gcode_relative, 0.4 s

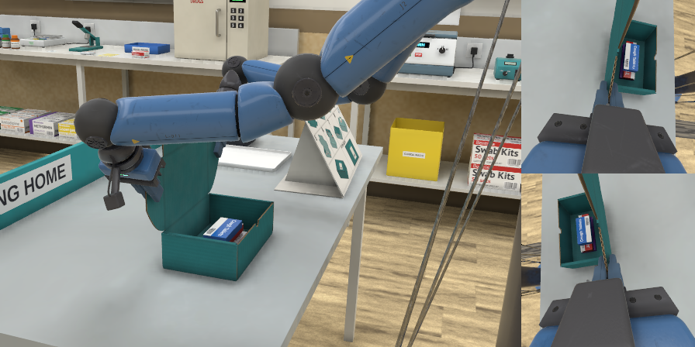R 579 -179 172, 9 67 -73, 99 -15 -1, 7. L 625 121 171, -12 -67 -73, -99 17 1, 7. Base. Camera 274 1101 546, 14 -94 -31, -99 -16 2

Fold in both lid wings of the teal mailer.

T1 G91 G1 X-10.3 Y3.8 Z0.2 A-0.1 B0.1 C-14.3 S0.4
T2 G91 G1 X-11.2 Y0.2 Z0.5 A0.2 B-0.4 C14.5 S0.3
